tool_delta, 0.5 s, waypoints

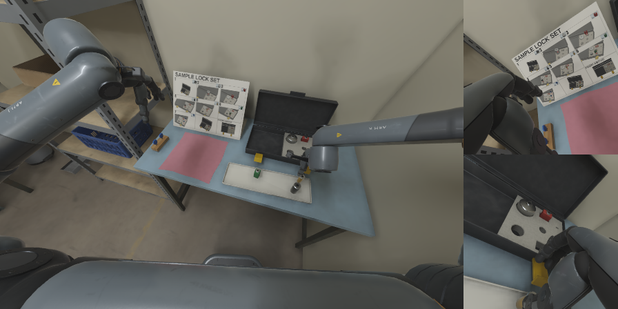R 302 556 361, -1 100 1, 51 0 86, 51, tips 17 13 124, 27 80 125, 6 81 125, -13 40 66. L -256 300 426, 0 100 0, -4 0 -100, 96, tips 17 13 122, 29 -106 123, 6 -107 125, -18 -107 121. Base. Camera 645, 0 79 61, 100 0 0

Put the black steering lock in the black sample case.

R488411505501499512501t500500500i500500500m500500500r500500500 L500500500 B500500500
